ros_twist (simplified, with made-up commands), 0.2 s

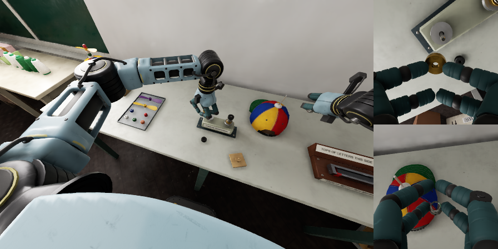R 577 -335 209, 75 -14 -65, -19 -98 0, 1, tips 19 -10 129, 19 7 128, -19 15 131, -19 -16 131. L 492 60 117, -1 -1 -100, -60 -80 1, 14, tips 19 15 109, 19 -16 110, -19 -8 105, -19 8 106. Base. Head 17 54. Camera 123 20 542, 56 17 -81, 30 -96 0

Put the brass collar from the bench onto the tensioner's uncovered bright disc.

right_twist: {linear: {x: 0.000, y: -0.002, z: -0.001}, angular: {x: 0.00, y: 0.00, z: 0.00}}
right_gripper: {position: 0.001}
right_thumb: {thumb_x: 0.000, thumb_y: 0.000, thumb_z: 0.000}
right_index: {index_x: 0.000, index_y: 0.000, index_z: 0.000}
right_middle: {middle_x: 0.000, middle_y: 0.000, middle_z: 0.000}
right_ring: {ring_x: 0.000, ring_y: 0.000, ring_z: 0.000}
left_twist: {linear: {x: 0.038, y: -0.051, z: -0.019}, angular: {x: 0.00, y: 0.00, z: 0.00}}
left_gripper: {position: 0.000}
left_thumb: {thumb_x: 0.000, thumb_y: 0.000, thumb_z: 0.000}
left_index: {index_x: 0.000, index_y: 0.000, index_z: 0.000}
left_middle: {middle_x: 0.000, middle_y: 0.000, middle_z: 0.000}
left_ring: {ring_x: 0.000, ring_y: 0.000, ring_z: 0.000}
cmd_vel: {linear: {x: 0.000, y: 0.000}, angular: {z: 0.00}}
head: {pan: 0.00, tilt: 0.00}
